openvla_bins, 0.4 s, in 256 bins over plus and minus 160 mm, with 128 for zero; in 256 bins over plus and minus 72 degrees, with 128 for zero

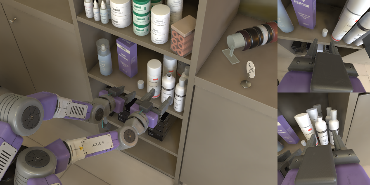R 76 16 1191, 55 -56 61, 83 40 -38, 58. L -44 0 1282, 50 -29 81, 84 40 -38, 42. Camera 1039, -2 -64 -77

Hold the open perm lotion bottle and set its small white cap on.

122 122 137 138 132 127 157 138 122 141 135 132 128 113
